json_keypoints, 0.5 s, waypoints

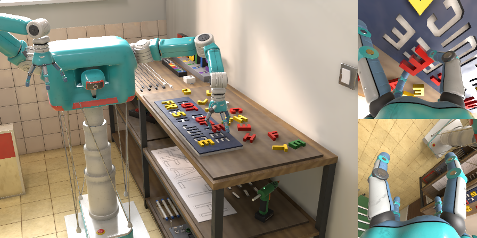R 360 -217 323, 0 0 -100, 0 100 0, 126, tips 0 -73 123, 72 0 123, 0 72 123, -72 0 123. L 495 479 67, 2 -1 -100, 2 -100 1, 55, tips 0 34 124, 98 0 106, 0 -35 124, -98 0 106. Base. Camera 2037 -255 844, -86 31 -40, 34 94 -2
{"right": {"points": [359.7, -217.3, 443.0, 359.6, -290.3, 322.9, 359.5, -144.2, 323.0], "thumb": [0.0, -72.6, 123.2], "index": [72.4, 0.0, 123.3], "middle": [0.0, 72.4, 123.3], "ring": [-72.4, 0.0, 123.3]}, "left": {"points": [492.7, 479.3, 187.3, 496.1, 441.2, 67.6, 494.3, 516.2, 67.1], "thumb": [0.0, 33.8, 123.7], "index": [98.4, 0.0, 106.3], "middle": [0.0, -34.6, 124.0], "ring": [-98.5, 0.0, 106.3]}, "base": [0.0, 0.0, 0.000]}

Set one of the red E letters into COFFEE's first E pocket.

{"right": {"points": [359.2, -217.1, 443.1, 359.1, -290.1, 323.1, 359.0, -144.0, 323.1]}, "left": {"points": [500.3, 473.0, 181.7, 502.9, 442.3, 61.9, 502.1, 502.3, 61.5], "thumb": [0.0, 24.8, 121.5], "index": [98.4, 0.0, 106.4], "middle": [0.0, -20.9, 120.7], "ring": [-98.5, 0.0, 106.2]}, "base": [-0.1, 0.0, 0.000]}
